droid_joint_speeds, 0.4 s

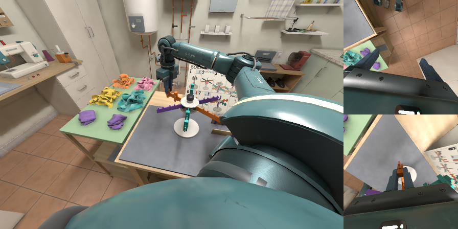R joints 85 61 -77 84 -94 99 17, 498 -396 217, 0 -1 -100, 11 -99 1, 15. L joints -26 141 59 88 -44 107 -138, 387 228 506, 0 0 -100, 0 100 0, 110. Torso joints 445. Base. Head -42 44. Camera 90 -55 547, 54 -48 -69, -67 -74 0

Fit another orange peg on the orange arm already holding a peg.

[0.00, 0.00, 0.00, 0.01, 0.00, 0.00, 0.00, 0.77, 0.00, 0.00, 0.00, 0.00, 0.00, 0.00, 0.00, 0.00, 0.000, 0.000, 0.000, 0.000, 0.00, 0.00]
